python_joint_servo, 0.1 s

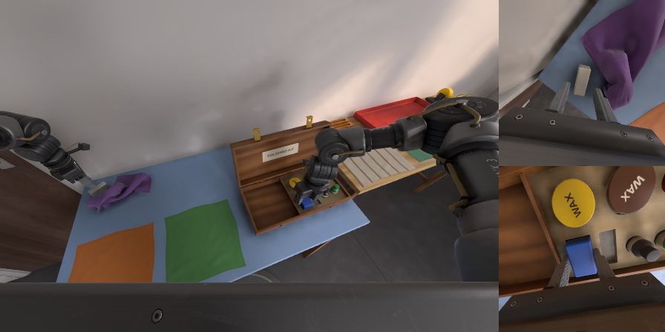R joints 89 31 -116 114 -66 -12 151, 436 -222 40, 0 0 -100, 34 -94 0, 41. L joints 93 59 -124 56 -64 19 51, 497 656 72, 0 0 -100, -63 -77 0, 44. Torso joints 740. Base. Head 0 52. Camera 126 0 649, 62 0 -78, 0 -100 0
right.servo_j([1.549, 0.543, -2.026, 1.995, -1.148, -0.201, 2.640])
right.gripper.move(0.041)
left.servo_j([1.627, 1.034, -2.166, 0.975, -1.115, 0.324, 0.891])
left.gripper.move(0.044)
torso.move(0.740)
base.move(0.000, 0.000, 0.000)
head.move(-0.001, 0.901)

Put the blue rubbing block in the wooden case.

right.servo_j([1.542, 0.542, -2.027, 1.989, -1.145, -0.206, 2.636])
right.gripper.move(0.037)
head.move(0.000, 0.901)
